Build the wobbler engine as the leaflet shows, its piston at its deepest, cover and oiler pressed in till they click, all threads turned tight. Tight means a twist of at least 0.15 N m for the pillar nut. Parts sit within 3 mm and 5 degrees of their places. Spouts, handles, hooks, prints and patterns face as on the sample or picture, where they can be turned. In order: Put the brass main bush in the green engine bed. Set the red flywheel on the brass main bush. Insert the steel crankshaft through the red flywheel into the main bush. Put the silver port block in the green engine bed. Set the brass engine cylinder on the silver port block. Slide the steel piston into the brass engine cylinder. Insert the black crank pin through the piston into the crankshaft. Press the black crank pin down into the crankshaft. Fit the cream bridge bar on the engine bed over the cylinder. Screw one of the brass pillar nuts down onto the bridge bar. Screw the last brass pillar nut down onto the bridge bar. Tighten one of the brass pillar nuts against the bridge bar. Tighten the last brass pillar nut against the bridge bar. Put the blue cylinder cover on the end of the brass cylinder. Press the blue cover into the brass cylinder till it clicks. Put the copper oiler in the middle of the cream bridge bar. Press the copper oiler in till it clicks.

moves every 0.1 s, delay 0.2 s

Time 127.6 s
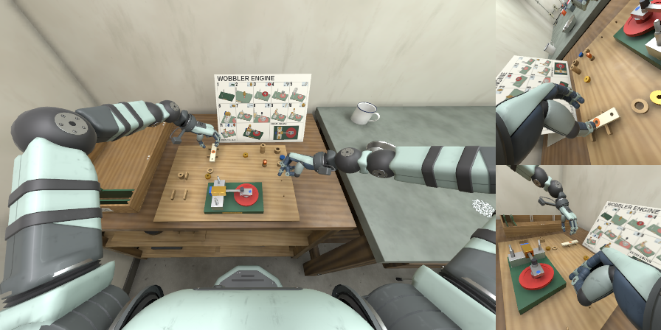C553 R529616328437573474454491588000t518537568i514541605m505537562r491534556e608544275 L461627372501600504403502475037t513486605i520436606m505436605r492466555e423551300 E500553

R505498499 L499515505502511501500
L498511501
R499499498500500500500 L499504499
R499499498
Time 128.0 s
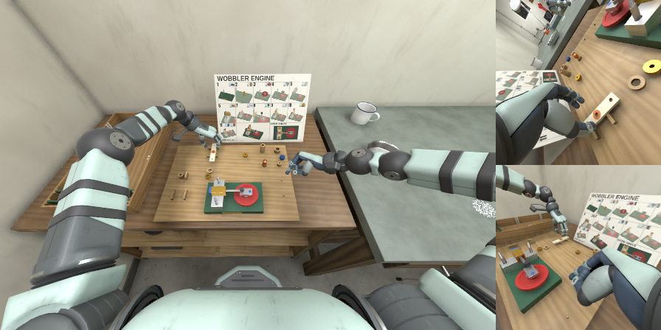C553 R534615329432569475464499593000t518537568i514541605m505537562r491534556e611544270 L461634376500600507400500498037t513486605i520436606m505436605r492466555e429566306 E500553

hold
hold
hold
hold
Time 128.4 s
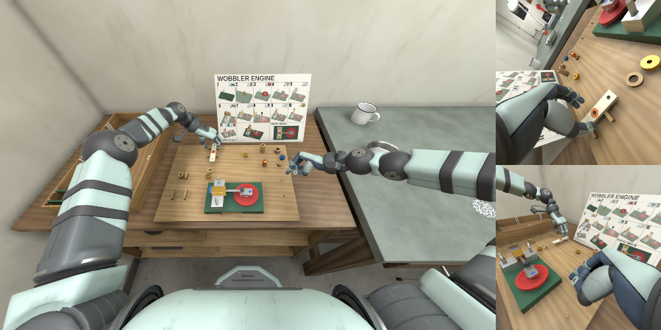C553 R534615329432569475464499593000t518537568i514541605m505537562r491534556e611544271 L461636377500600508400500499037t513486605i520436606m505436605r492466555e429567306 E500553

L499500498
L498499497
hold
hold
hold
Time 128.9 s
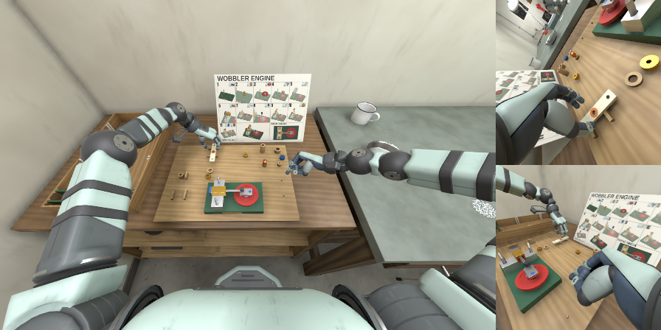C553 R534615329432569475464499593000t518537568i514541605m505537562r491534556e611544271 L461636376500600508400500499037t513486605i520436606m505436605r492466555e429567306 E500553

L502505497
L503510496501501500500t500498500i500503500m500502500
L503514496i500502500m500501500
L502514497t500494499i500504499m500503499r500500499
